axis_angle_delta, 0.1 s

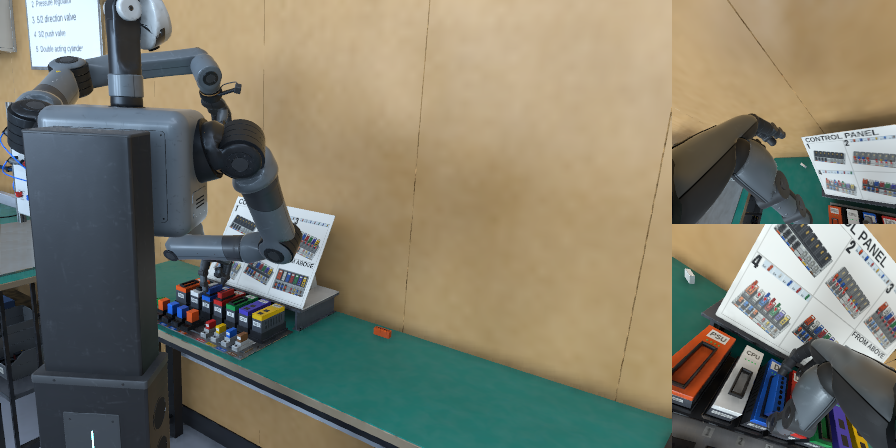R 506 -54 110, 0 1 -100, 72 -69 -1, 35, tips 13 9 123, 26 75 125, 6 45 63, -14 42 56. L 605 -51 551, 0 0 -100, -100 0 0, 96, tips 17 13 122, 29 -106 123, 6 -107 125, -18 -107 121. Base. Camera -993 -453 694, 97 2 -24, 4 -100 4

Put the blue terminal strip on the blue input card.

right position: 0.0 0.0 1.3; gripper: 4.5; thumb: 0.2 -0.7 0.0; index: 0.1 1.1 0.0; middle: 0.0 -0.1 0.5; ring: 0.0 -0.1 0.5
left position: 0.0 0.0 0.0
base: 0.0 0.0 0.0
